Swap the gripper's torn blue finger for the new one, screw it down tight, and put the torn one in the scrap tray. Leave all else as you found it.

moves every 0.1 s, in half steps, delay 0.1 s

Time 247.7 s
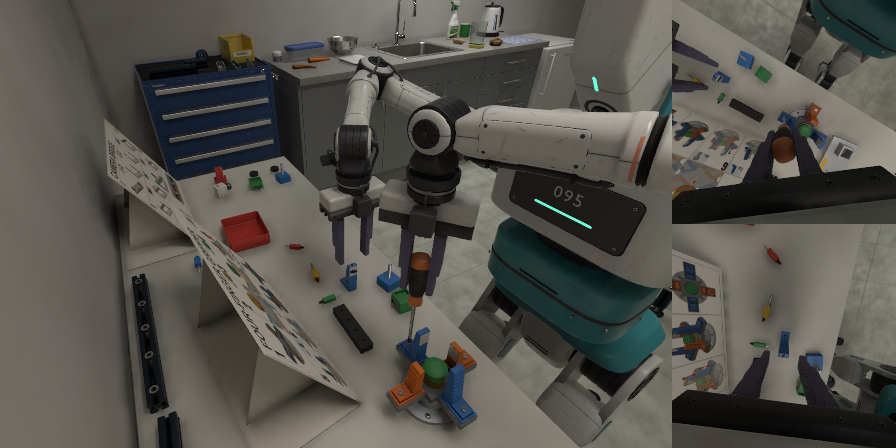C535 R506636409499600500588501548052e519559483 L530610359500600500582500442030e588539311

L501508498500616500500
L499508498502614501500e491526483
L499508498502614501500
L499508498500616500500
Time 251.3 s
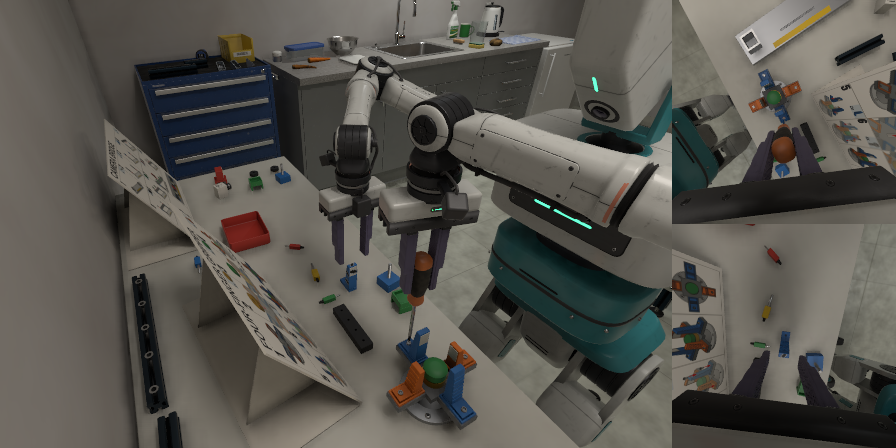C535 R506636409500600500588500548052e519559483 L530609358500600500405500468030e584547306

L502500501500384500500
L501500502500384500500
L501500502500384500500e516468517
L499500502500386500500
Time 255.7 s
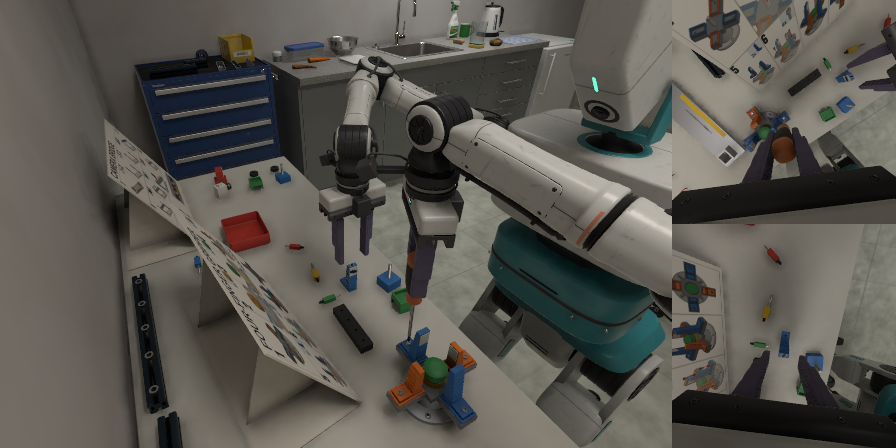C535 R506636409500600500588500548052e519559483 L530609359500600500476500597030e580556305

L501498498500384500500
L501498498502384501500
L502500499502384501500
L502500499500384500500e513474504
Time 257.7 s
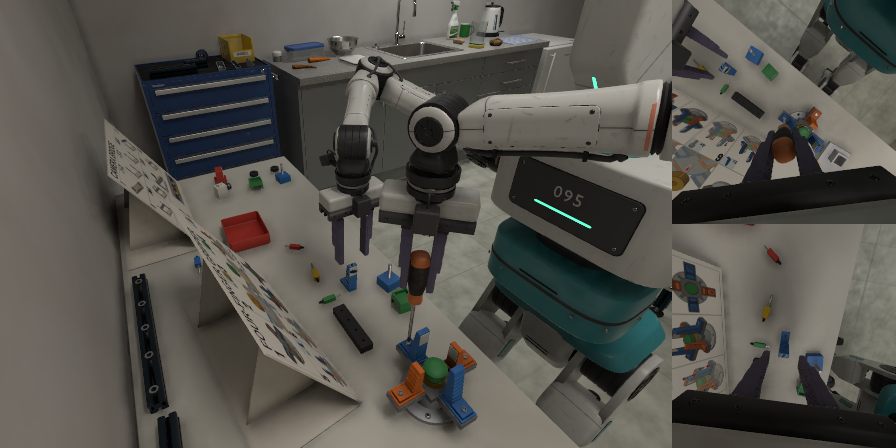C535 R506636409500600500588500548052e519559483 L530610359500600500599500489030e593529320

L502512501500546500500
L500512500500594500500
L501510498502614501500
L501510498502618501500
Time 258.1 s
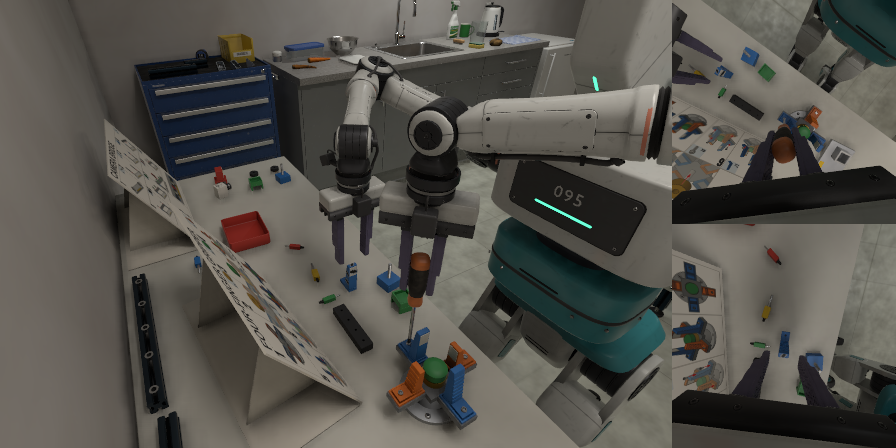C535 R506636409499600500588501548052e519559483 L530610359500600499586499449030e590533316

L501510498502618501500e488528471
L499510498500618500500
L499510498500618500500
L499510498502618501500
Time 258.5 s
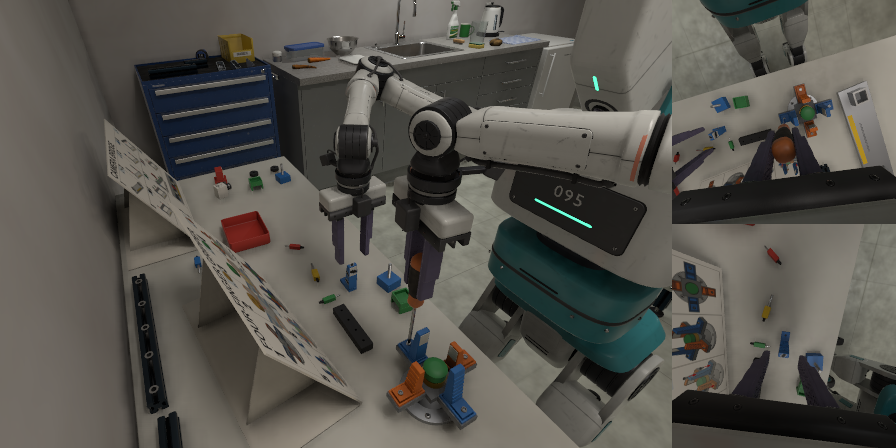C535 R506636409499600500588501548052e519559483 L531611359500600499514499401030e588539311

L499510498502618501500
L497510497502618501500
L497510497501618498500e490530485
L497510497500618500500e489528488
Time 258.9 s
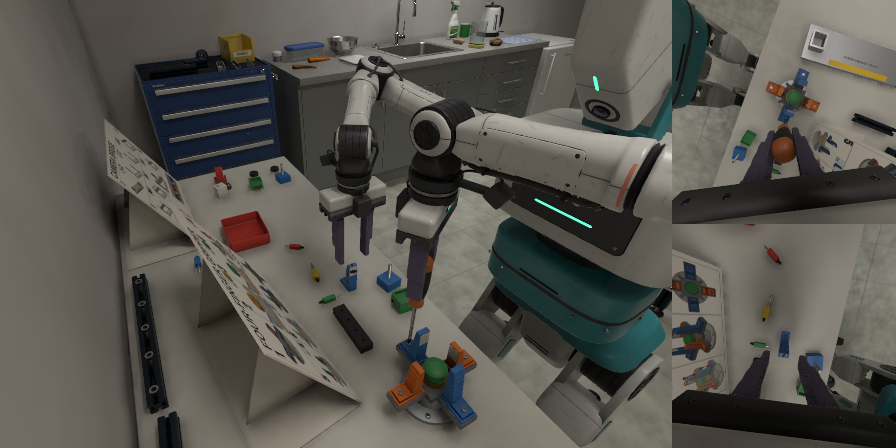C535 R506636409499600500588501548052e519559483 L531611359500600499441499419030e586544308

L496510499500618500500e489530486
L496510499502618501500e489530488
L496510499502618501500e491528489
L496510499500618500500
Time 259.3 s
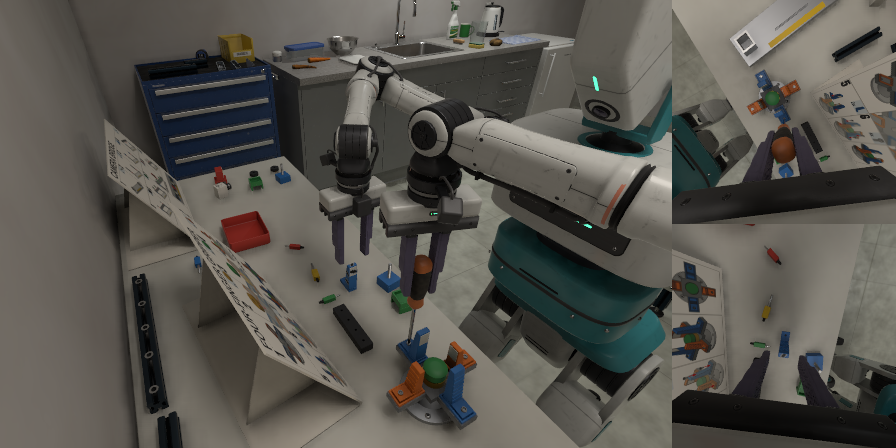C535 R506636409500600500588500548052e519559483 L530611358500600500400500506030e583551305

L496510501500618500500
L496510501500618500500
L498510501502618501500
L498510501502618501500
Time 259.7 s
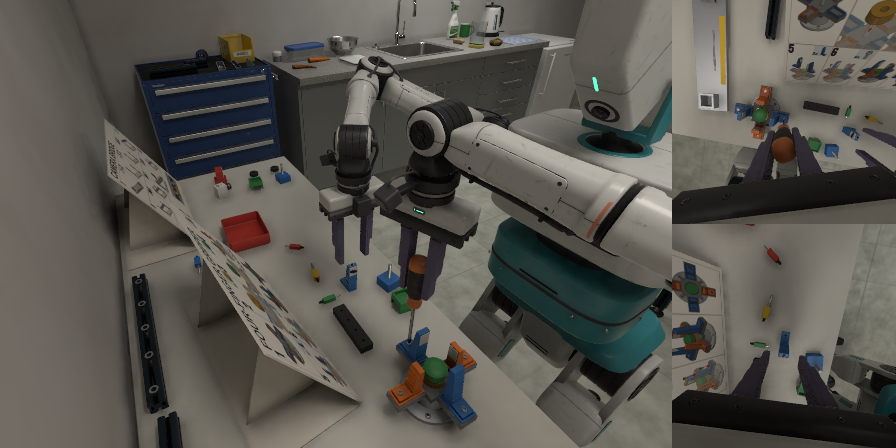C535 R506636409499600500588501548052e519559483 L530611358500600499442501581030e581556305

L498510501500618500500
L498510501500610500500e495518496
L498510501502570501500
L498510499502526501500
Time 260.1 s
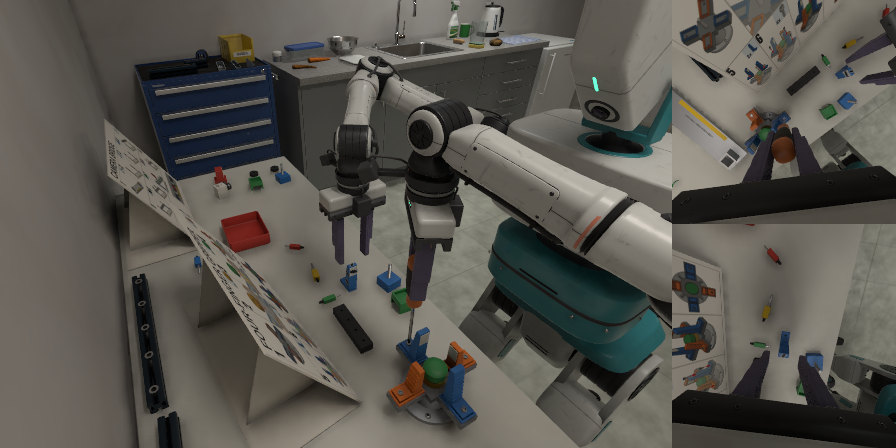C535 R506636409499600500588501548052e519559483 L530611359500600499513501599030e579559305

hold
hold
L498498499
L498490499500492500500
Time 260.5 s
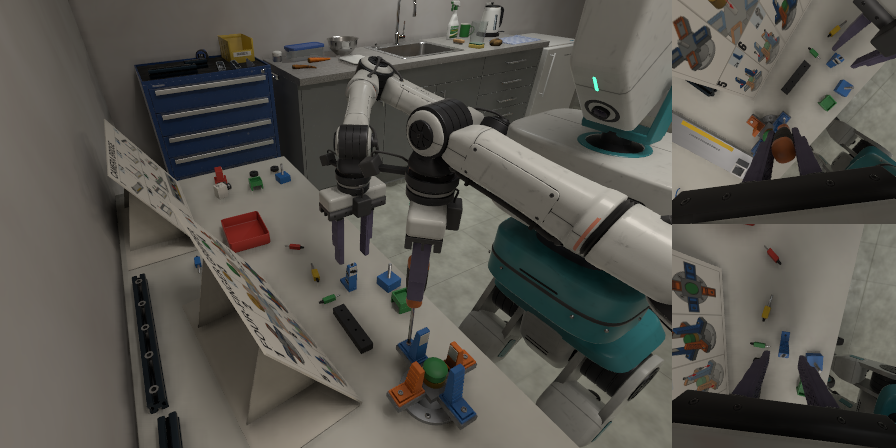C535 R506636409500600500588500548052e519559483 L530611359500600500524500597030e579559305

L500488500500452500500
L500492500500408500500
L501498498502388501500
L501500498502384501500
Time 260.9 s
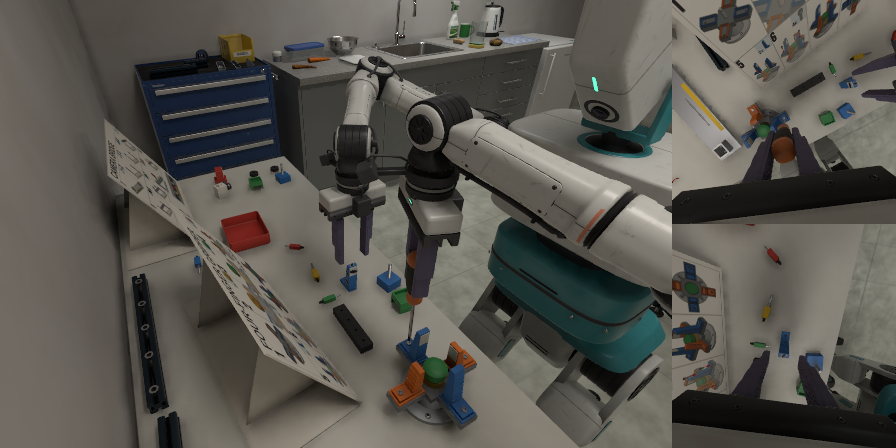C535 R506636409500600500588500548052e519559483 L530609359500600500477500597030e580557305

L501498498500384500500e512474502
L502498499500384500500
L502500501500384500500
L501500498500386500500
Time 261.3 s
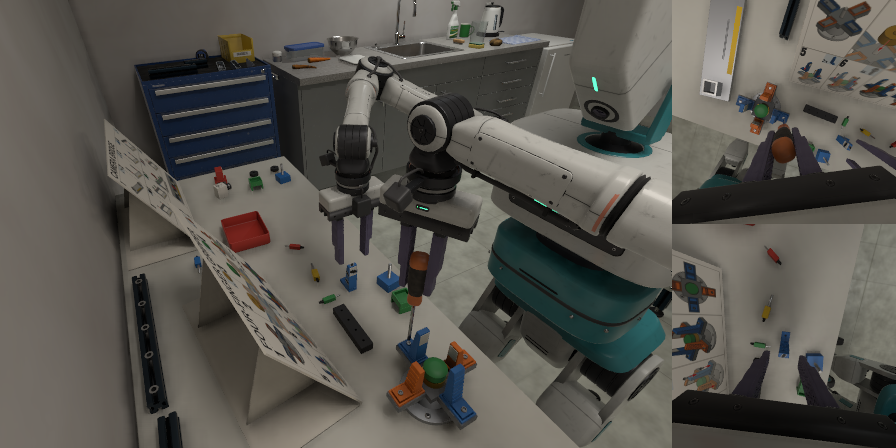C535 R506636409500600500588500548052e519559483 L530609358500600500410500543030e582552305

L500500500502386501500
L502500501502384501500e513472506
L502498501500384500500
L501498502500384500500
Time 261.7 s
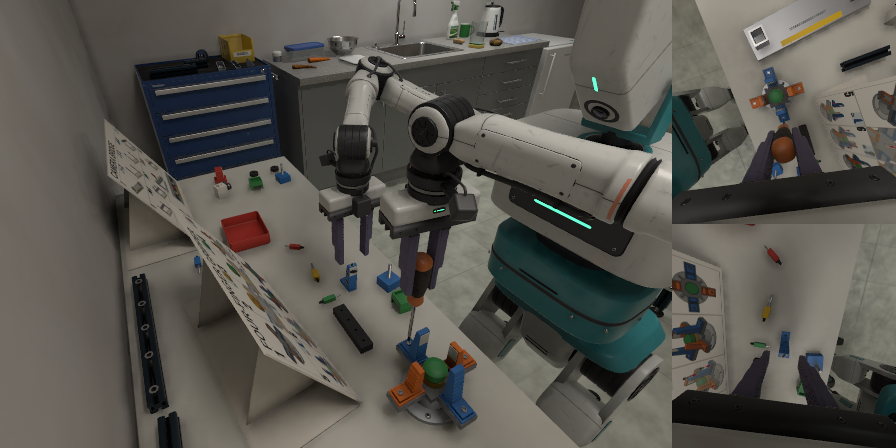C535 R506636409500600500588500548052e519559483 L530609358500600500410500457030e584547306

L501500502500384500500
L502500501500386500500e514470515
L499500502500386500500
L499498502500384500500
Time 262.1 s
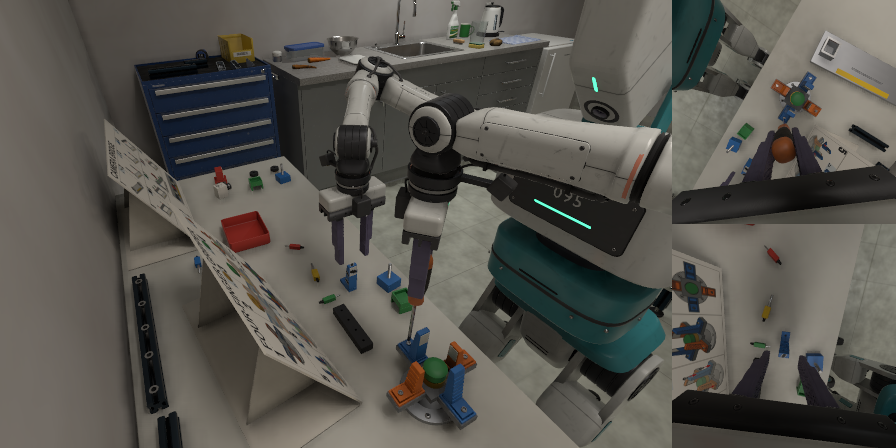C535 R506636409500600500588500548052e519559483 L530609359500600500476500403030e587541309

L500498500500384500500
L500500500500384500500
L499500502500384500500e514468529
L498500501498384499500
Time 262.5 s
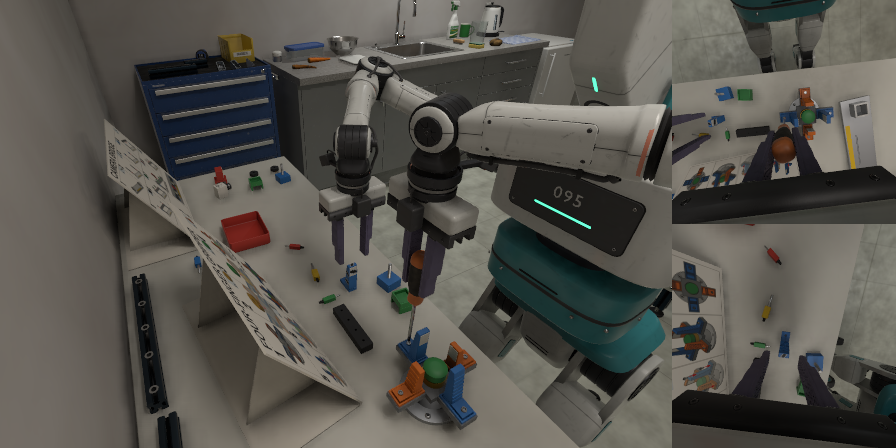C535 R506636409500600500588500548052e519559483 L530609359500600501569500428030e591533315

L498500501498386499500
L498504499500394500500
L500512500500434500500
L500516500500486500500
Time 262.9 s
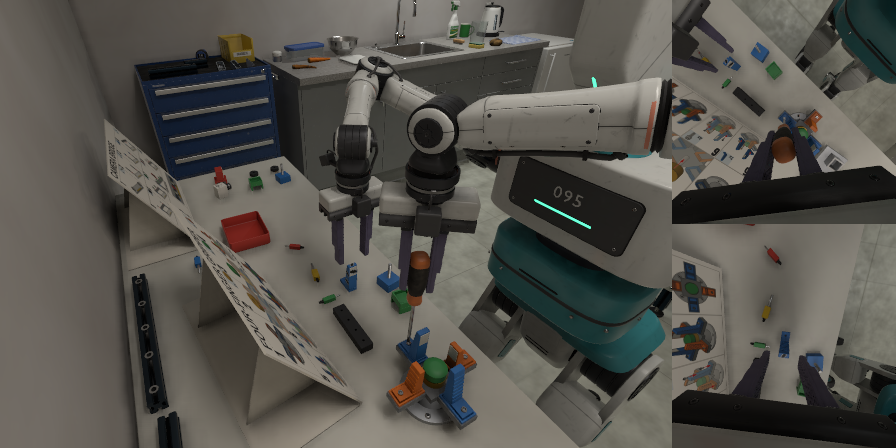C535 R506636409500600500588500548052e519559483 L530610359500600500599500489030e593529320

L500512500500546500500
L500512500500594500500
L501510498502614501500e489526467
L501510498502618501500
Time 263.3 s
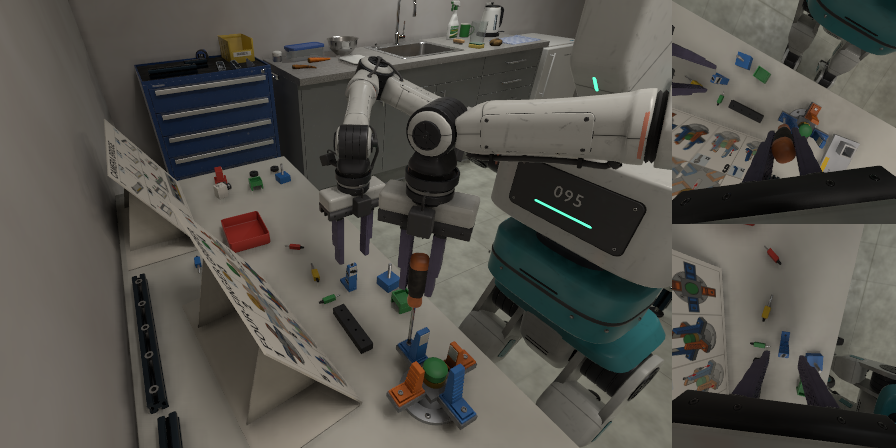C535 R506636409499600500588501548052e519559483 L530611359500600499586499449030e591531318

L501510498502618501500
L501510498500618500500
L499510498500618500500
L499510498502618501500
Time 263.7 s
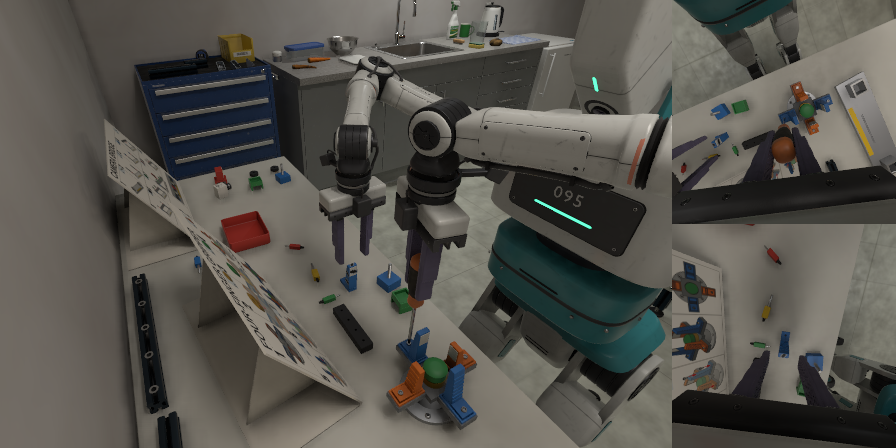C535 R506636409500600500588501548052e519559483 L531611359500600499503499400030e588539311

L499510498502618501500e488530478
L499510498502618501500e489528482
L497510497500618500500e488530484
L496510499500620500500e486534485
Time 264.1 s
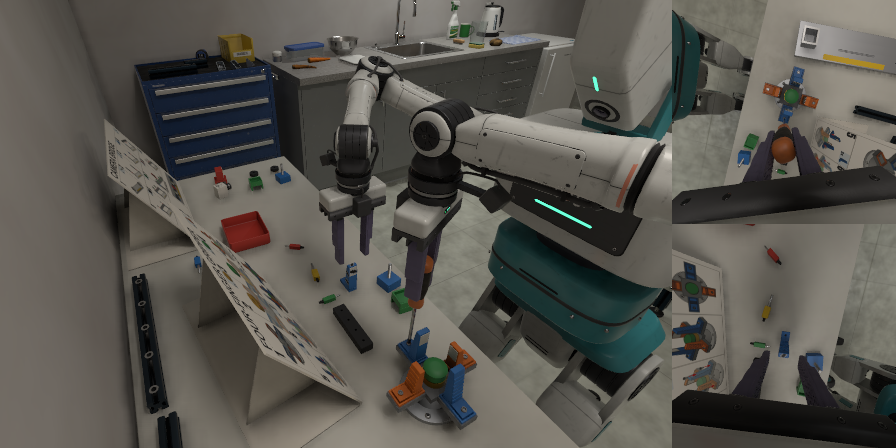C535 R506636409499600500588501548052e519559483 L531611359500600499432499426030e586543308

L496510499500618500500e488532486
L496510499502618501500e489530486
L496510499502618499500
L496510499502618499500
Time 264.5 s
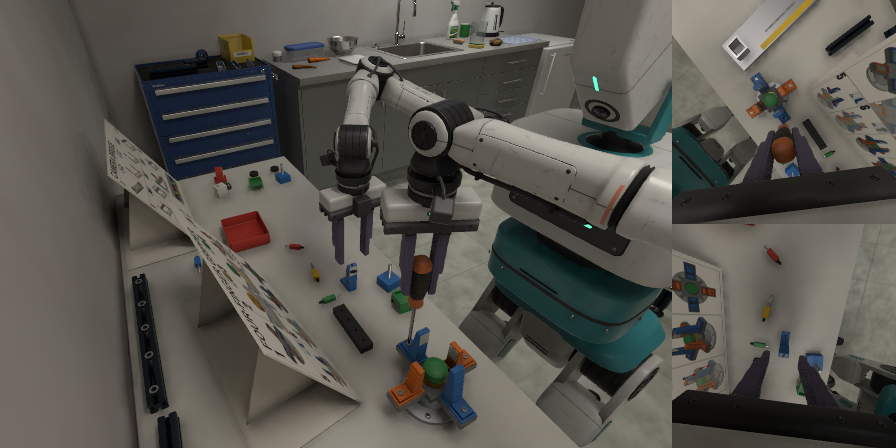C535 R506636409499600500588500548052e519559483 L530611358500600499401500517030e583550306

L496510499502618501500
L498510501502618501500
L498510501500618500500
L498510501500618500500e493520496
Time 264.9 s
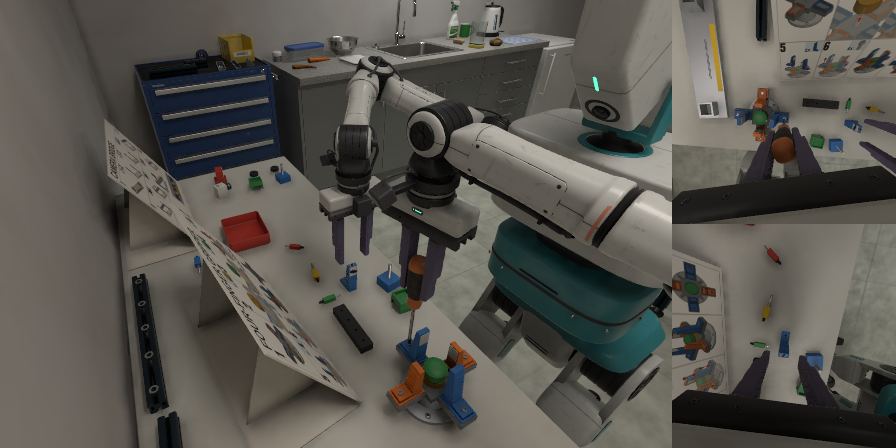C535 R506636409500600500588500548052e519559483 L530611359500600499451501587030e580556305

L498510501502618501500e496520493
L498510501502610501500
L498510501502570501500
hold
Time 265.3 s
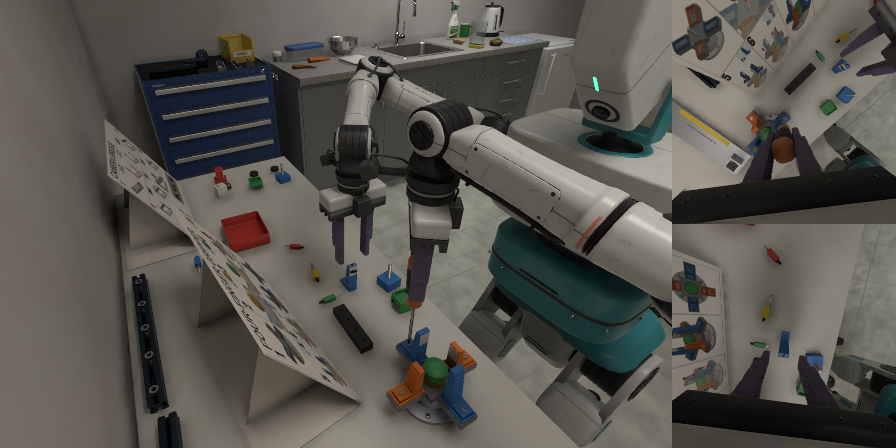C535 R506636409500600500588500548052e519559483 L530611359500600499519501598030e580558305

L498510499500506500500
hold
hold
L498498499
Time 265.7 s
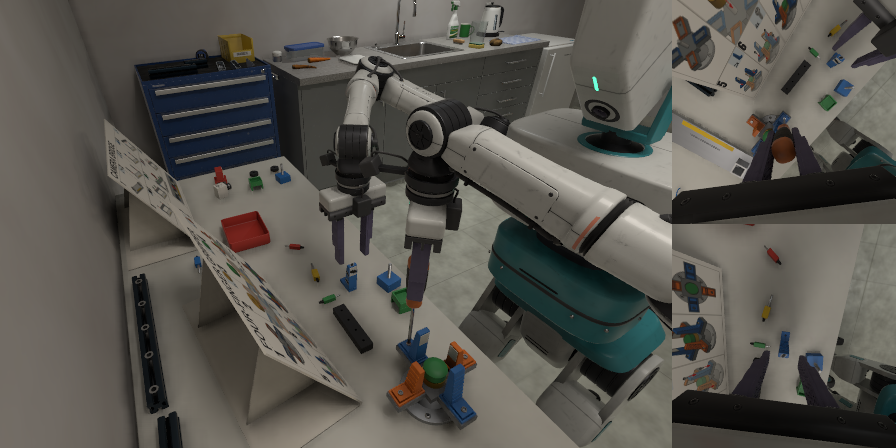C535 R506636409500600500588500548052e519559483 L530611359500600499524501597030e579559305

L498490499502492501500
L500488500502452501500
L501492498500408500500
L501498498500388500500
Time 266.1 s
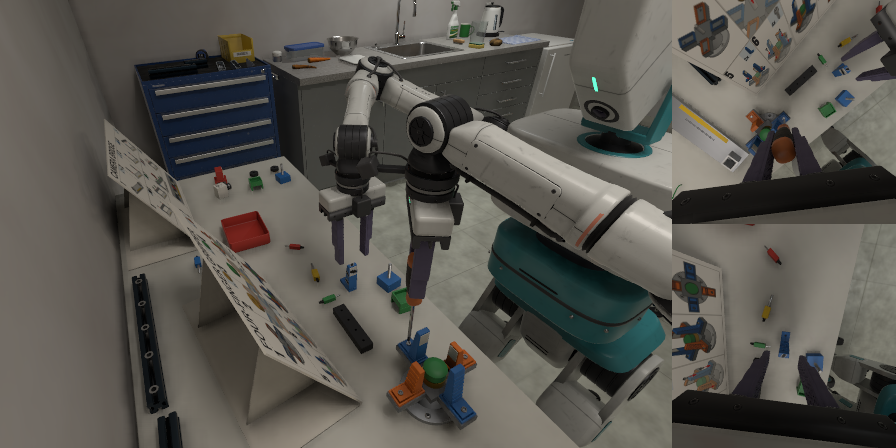C535 R506636409500600500588500548052e519559483 L530609359500600500488500599030e580557305

L501500498500384500500e510476501
L501500498502384501500
L501498498502384501500
L502500499500384500500
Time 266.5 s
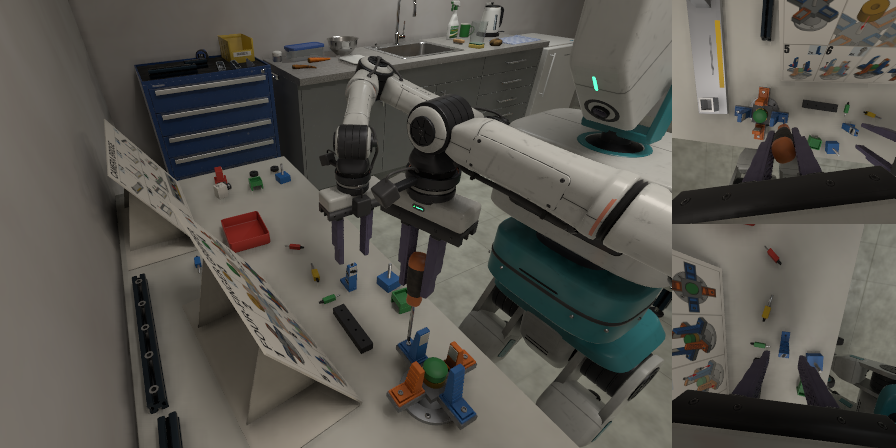C535 R506636409500600500588500548052e519559483 L530609358500600500415500553030e582552305

L502500501500386500500
L502500501500386500500e512472508
L502500501500384500500
L502498501502384501500
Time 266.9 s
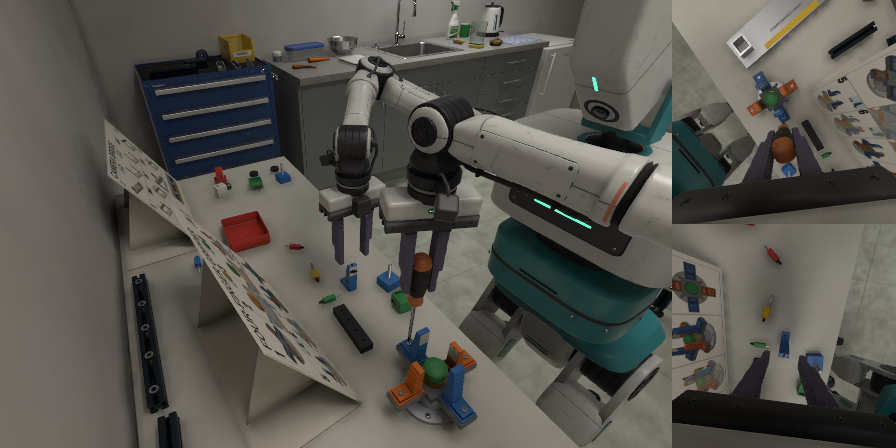C535 R506636409500600500588500548052e519559483 L530609358500600500405500467030e584547307

L502500501502384501500
L500500500500384500500e512470514
L499500502500386500500
L499498502500384500500
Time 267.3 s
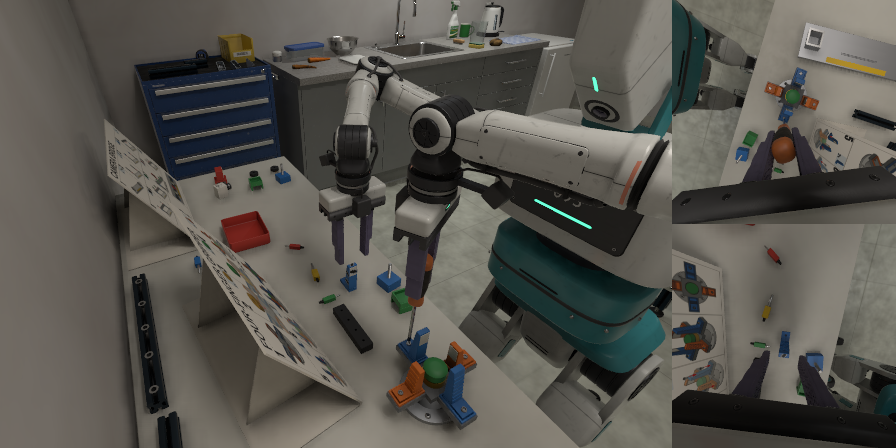C535 R506636409500600500588500548052e519559483 L530609359500600500465500406030e587541309

L499498502500384500500
L499498502500384500500e513468525
L499500502500386500500
L499500502500386500500
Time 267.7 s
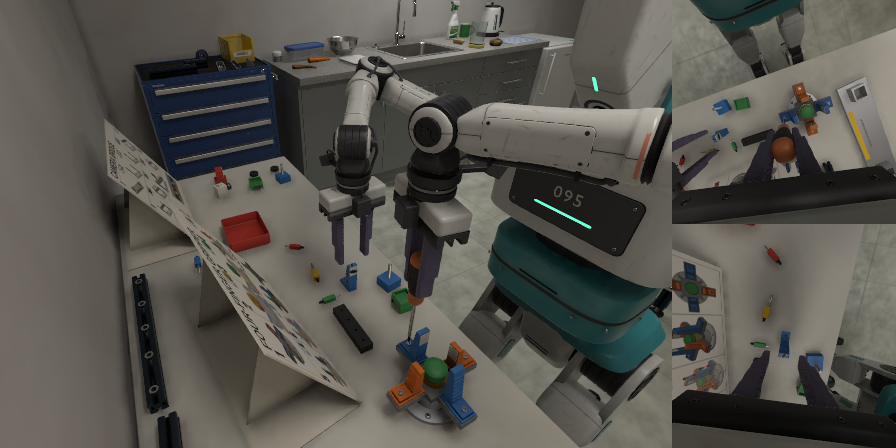C535 R506636409500600500588500548052e519559483 L530609359500600500542500409030e589536312

L500500500500384500500
L498502499500384500500
L498504499500392500500e513474535
L500510500500434500500
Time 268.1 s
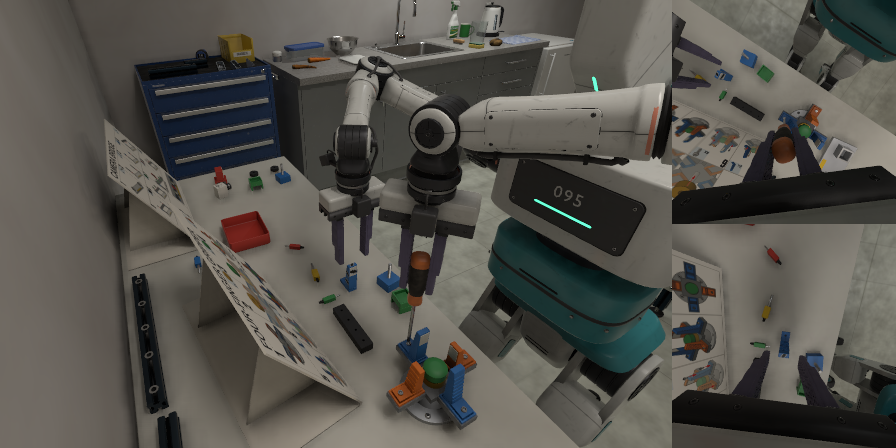C535 R506636409500600500588500548052e519559483 L530610359500600500599500483030e593529320

L500516500500486500500
L502514501501546498500
L502514501499594498500
L500510500500614500500
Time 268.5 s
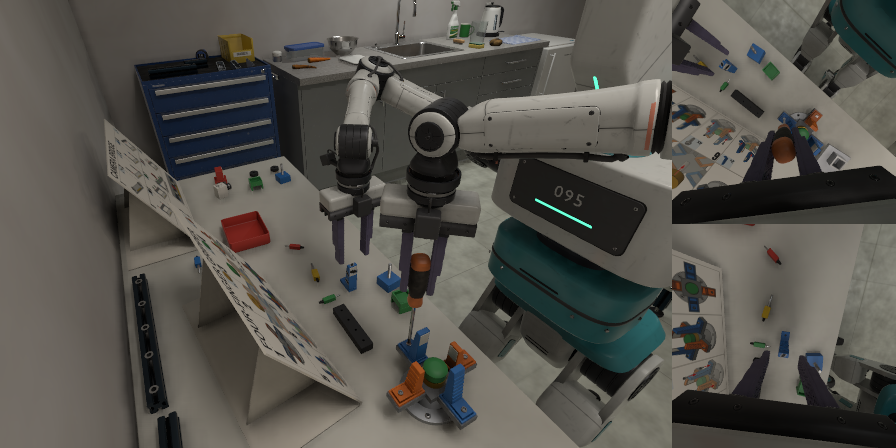C535 R506636409499600500588501548052e519559483 L530611359500600500595500468030e593529320

L501510498502618501500
L501510498502620501500
L499510498502618501500e488530471
L499510498502618501500e488528476
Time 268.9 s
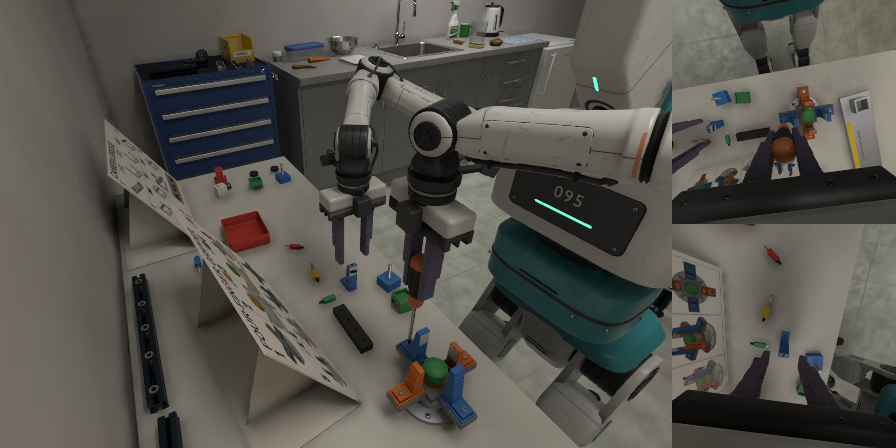C535 R506636409499600500588501548052e519559483 L531611359500600499525499403030e589537312

L499510498500618500500
L499510498500618500500
L497510497502618499500
L497510497502618499500
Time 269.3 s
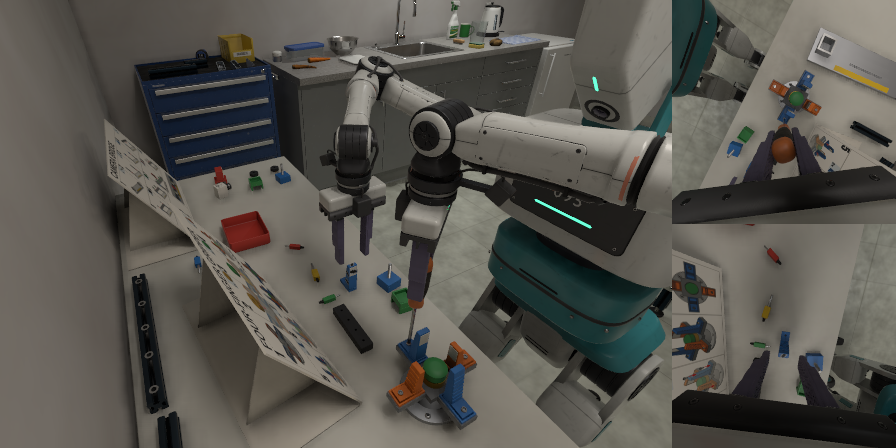C535 R506636409499600500588501548052e519559483 L531611359500600499450499413030e587541309

L496510499502618501500
L498510499502618501500e489528486
L496510499502618501500e491526489
L496510499502618501500e491528489
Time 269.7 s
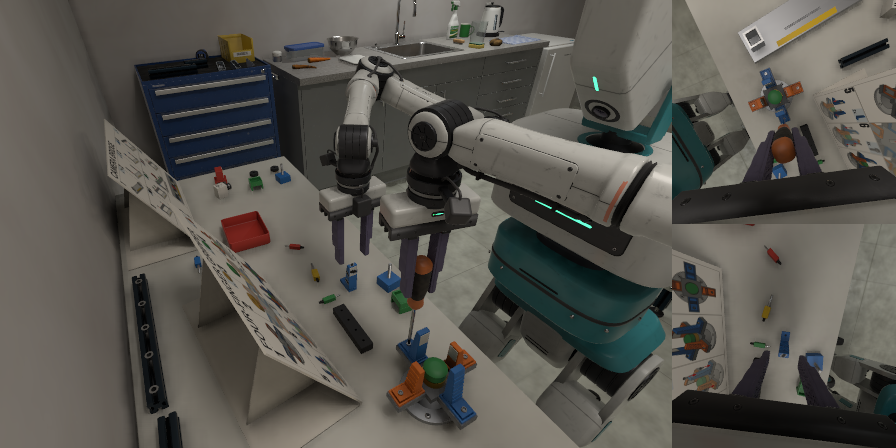C535 R506636409499600500588501548052e519559483 L530611358500600499401500484030e584548306

L496510499502618501500
L498510501500618500500
L498510501500618500500
L498510501501618498500
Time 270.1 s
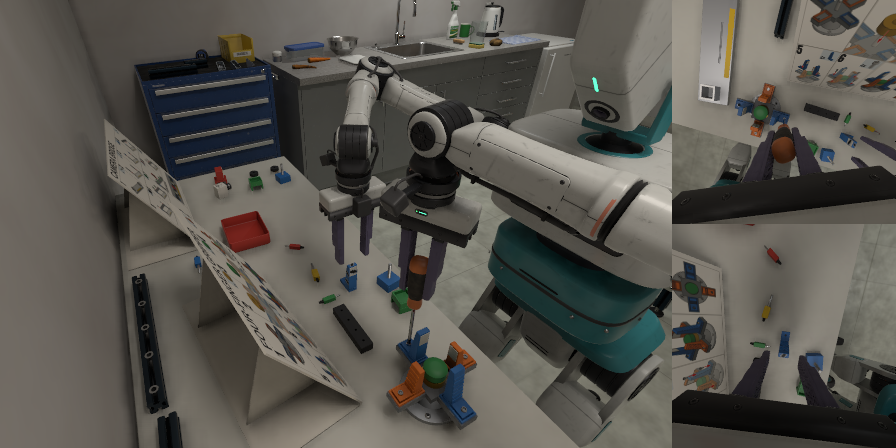C535 R506636409500600500588500548052e519559483 L530611358500600499433500575030e581554305

L498510501502618499500
L498510501502618499500e493522494
L498510501502610501500
L499510502500568500500
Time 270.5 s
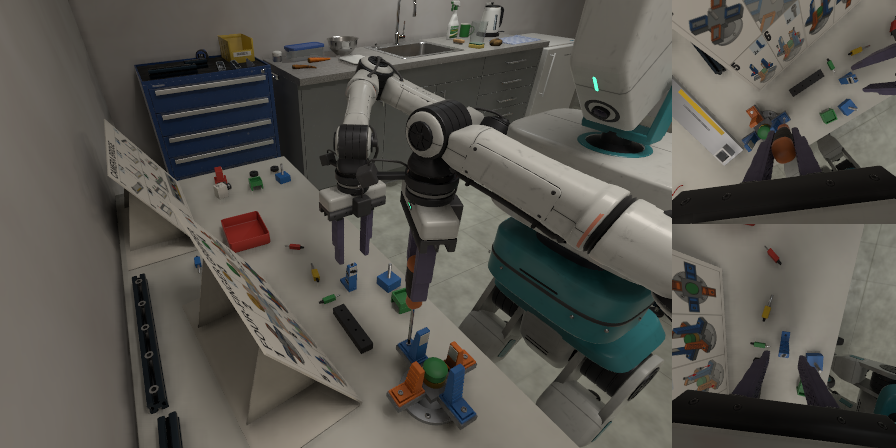C535 R506636409499600500588501548052e519559483 L530611359500600500513500599030e580558305

L500510500500524500500
L498510499
hold
L498508499
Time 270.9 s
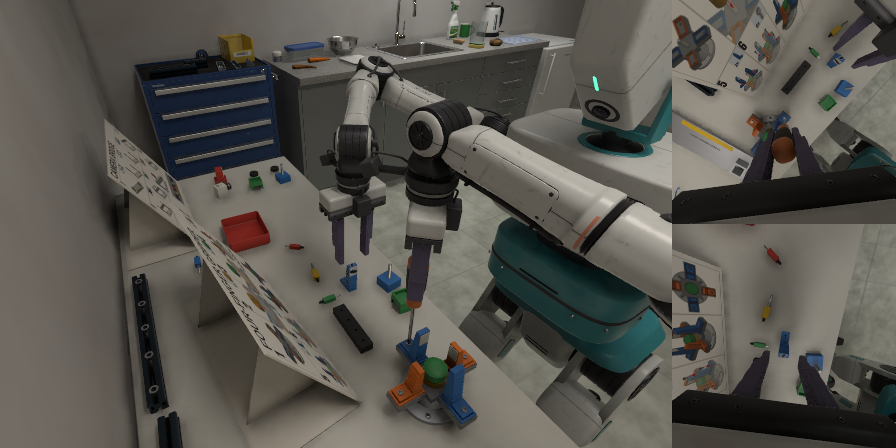C535 R506636409500600500588500548052e519559483 L530611359500600499523501597030e579559305

L500498500502502501500
L500490500502494501500
L499488498502452501500
L499492498500408500500
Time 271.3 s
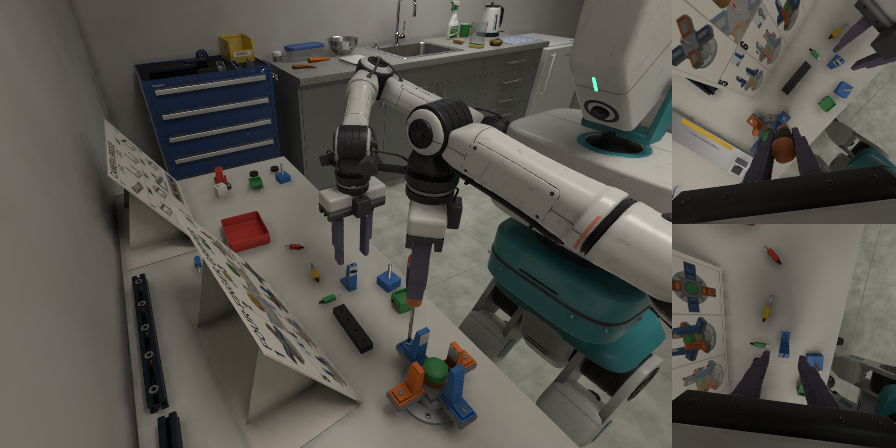C535 R506636409500600500588500548052e519559483 L530610359500600500517500599030e579558305

L501498498500388500500
L501500498500384500500e510476501
L501498498502384501500
L501498498502384501500
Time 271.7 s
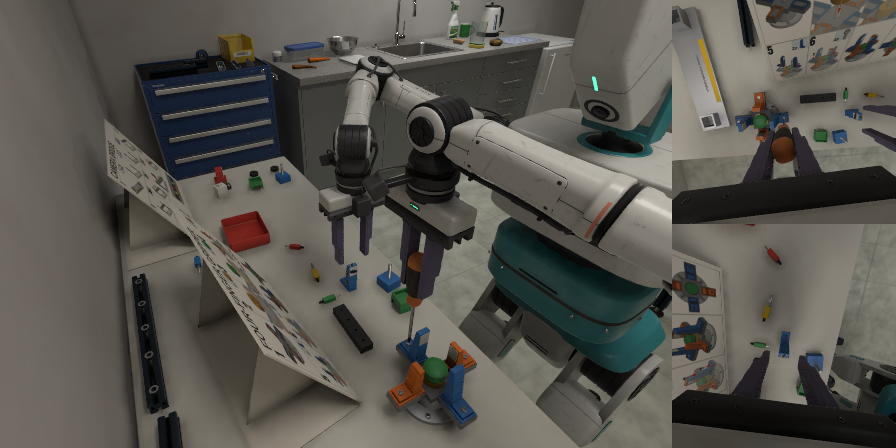C535 R506636409500600500588500548052e519559483 L530609358500600500429500570030e582553305

L502500499500384500500
L502500501500384500500
L502500501500386500500e512472508
L502500501502386501500
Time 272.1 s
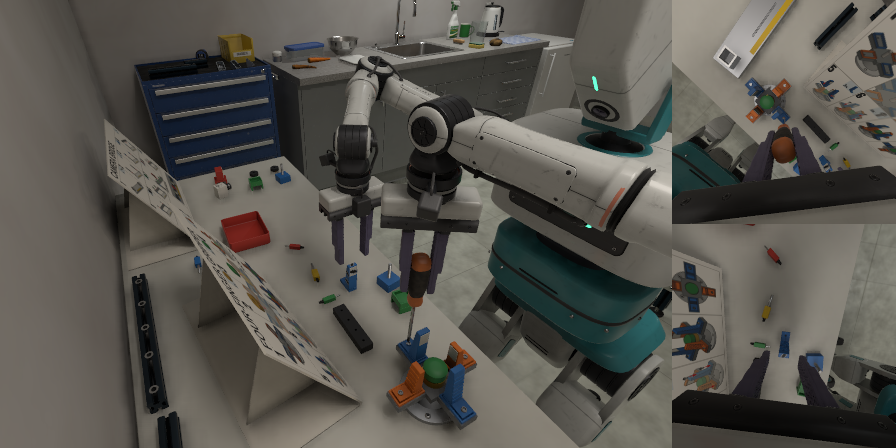C535 R506636409500600500588500548052e519559483 L530609358500600500400500500030e583550306

L501500502502384501500
L502500501500384500500
L501500502500384500500e512470516
L501498502500384500500
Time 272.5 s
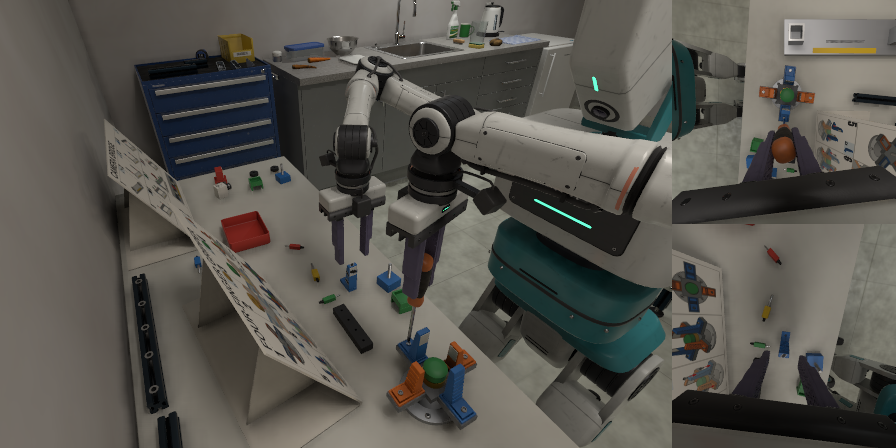C535 R506636409500600500588500548052e519559483 L530609358500600500437500423030e586544307

L500498500500384500500
L500500500500384500500
L499500502500386500500e513468525
L499498502500386500500
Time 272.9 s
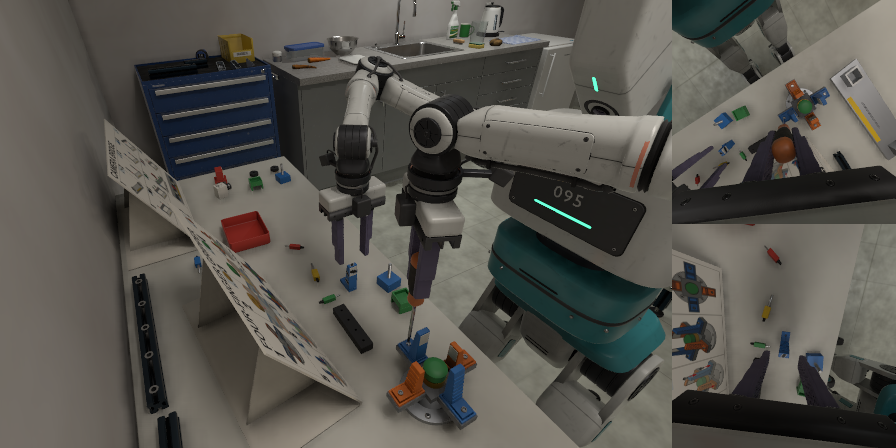C535 R506636409500600500588500548052e519559483 L531610359500600500531500405030e589536313

L498498501500384500500
L498500501500384500500
L499502502500386500500
L500504500500394500500e514474536
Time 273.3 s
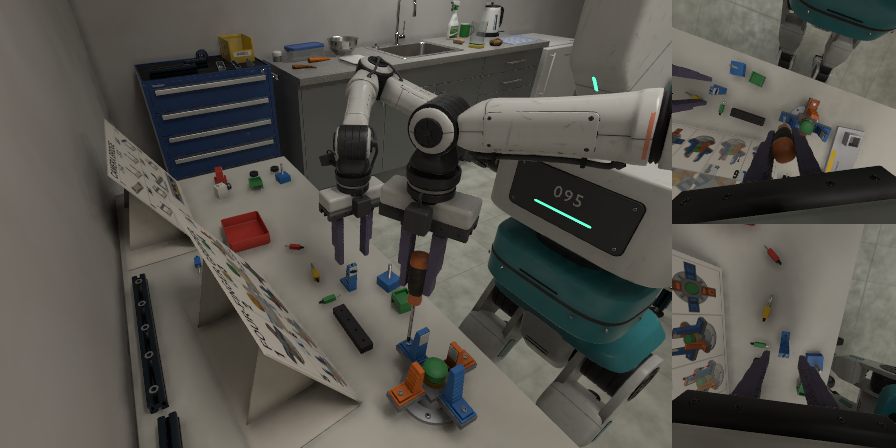C535 R506636409500600500588500548052e519559483 L530610359500600500593500464030e592530318

L500512500500434500500
L498516499500476500500
hold
L500512500
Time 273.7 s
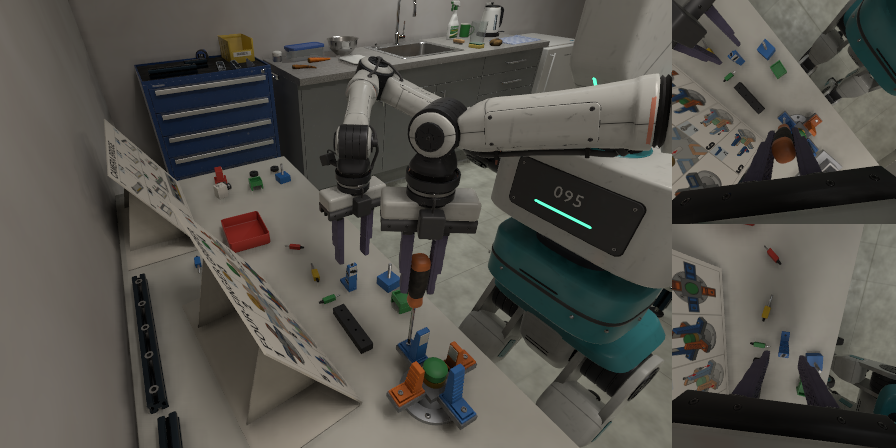C535 R506636409499600500588501548052e519559483 L530611359500600500600500494030e593528322

hold
hold
L499512502500540500500
L500512500500580500500
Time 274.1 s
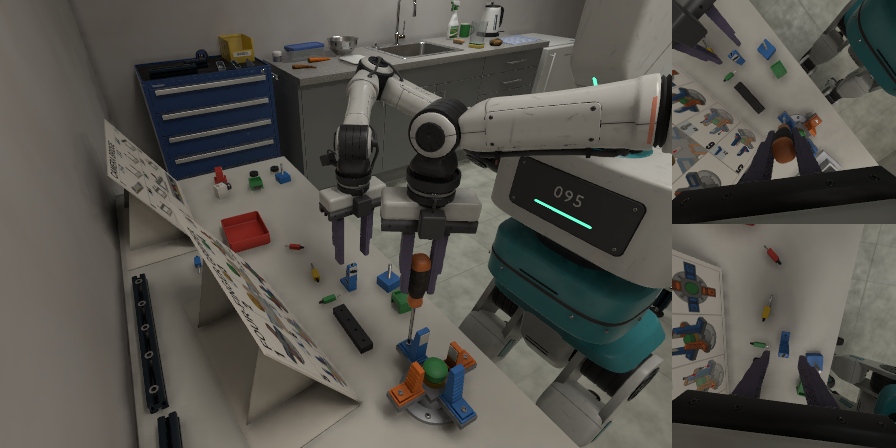C535 R506636409499600500588501548052e519559483 L530611359500600500600500490030e594528322

L500510500500592500500
L501510498502594501500
L501510498502594501500
L501510498502594501500
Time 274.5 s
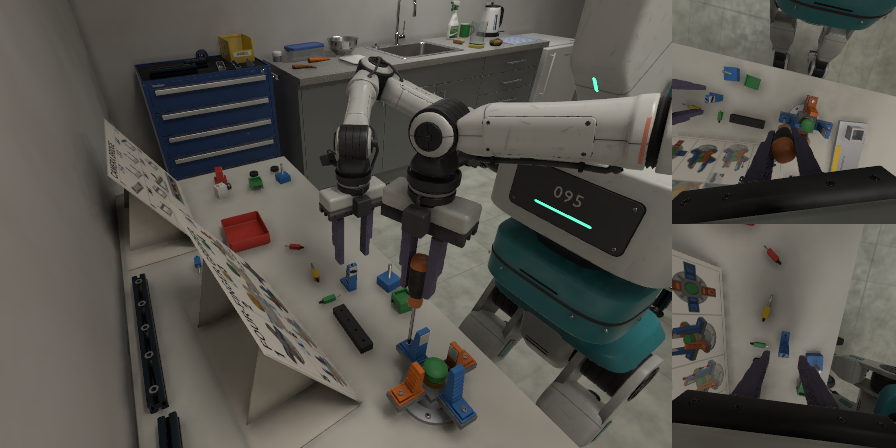C535 R506636409500600500588501548052e519559483 L531611359500600499571500429030e591532317

L499510498500594500500
L499510498500594500500e487524480
L499510498502594501500e489524480
L499510498502594501500e489526480
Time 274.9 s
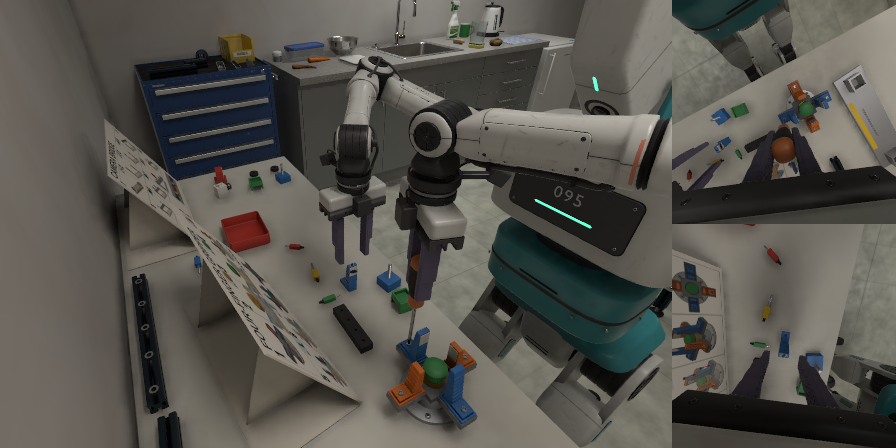C535 R506636409499600500588501548052e519559483 L531611359500600500500500400030e588538311

L499510498500594500500e489528482
L498510499500596500500e489528482
L499510498500596500500e488528484
L497510497502592501500e490526485
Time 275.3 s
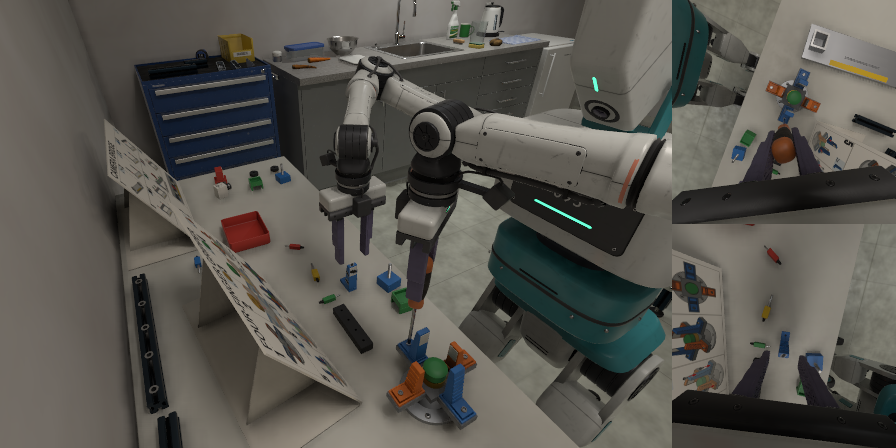C535 R506636409499600500588501548052e519559483 L531611359500600499444499417030e587542309

L497510497502572501500
L498510499500550500500
L498510499500538500500
L498510499500536500500
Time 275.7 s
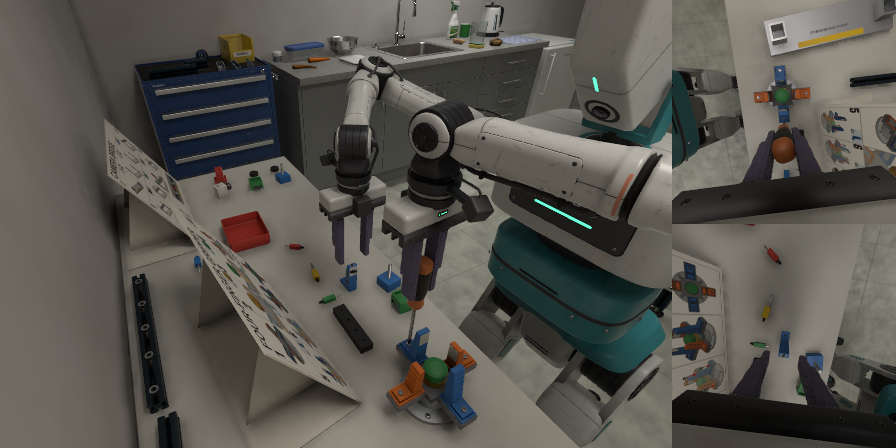C535 R506636409500600500588501548052e519559483 L531611358500600500413500451030e585546307

L498510499502538501500
L498510499502538501500
L498510499500538500500
L498510501500538500500
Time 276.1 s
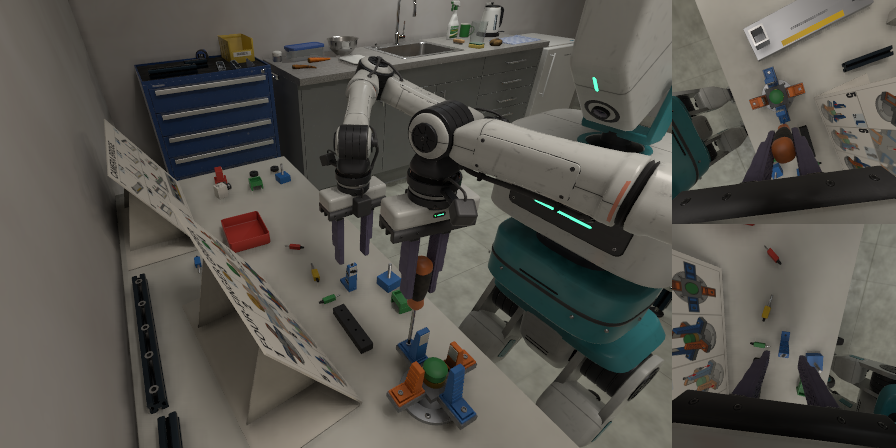C535 R506636409499600500588500548052e519559483 L530611358500600500404500472030e584548306

L498510499500540500500
L500500500500496500500
hold
hold
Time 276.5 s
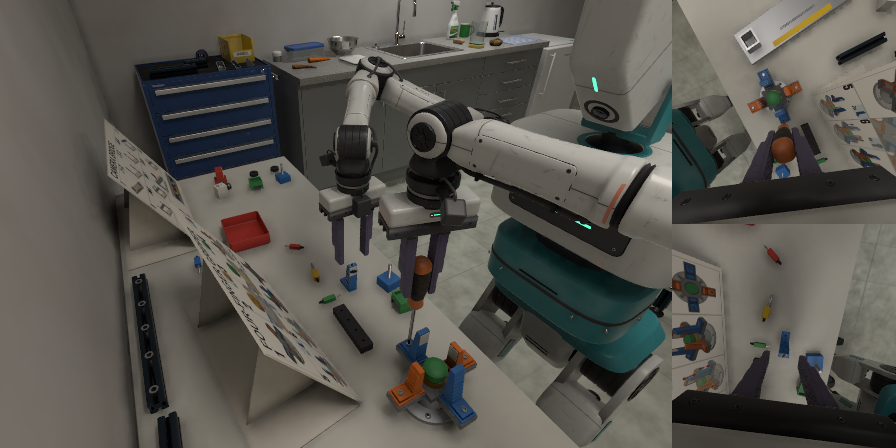C535 R506636409500600500588500548052e519559483 L530611358500600500403500476030e584548306

hold
hold
L498504499500502500500
L498506499500504500500
L498506499500506500500
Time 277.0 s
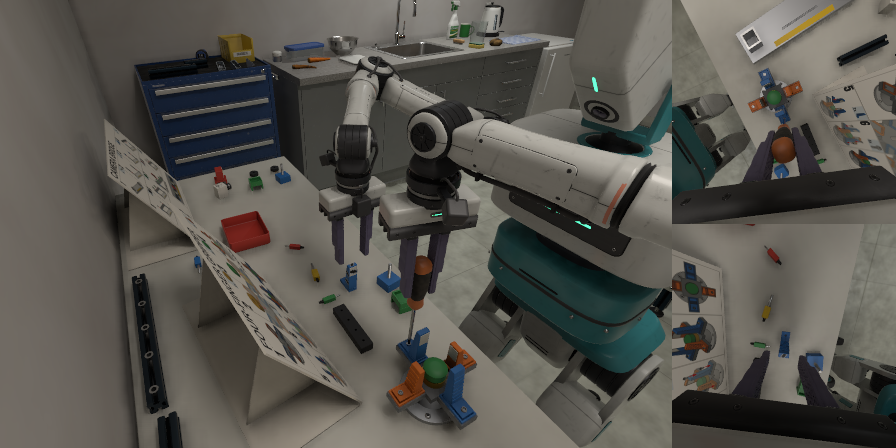C535 R506636409500600500588500548052e519559483 L530611358500600500403500477030e584548306

L500506500500510500500
L500506500500514500500
L500506500500514500500
L498506499500514500500
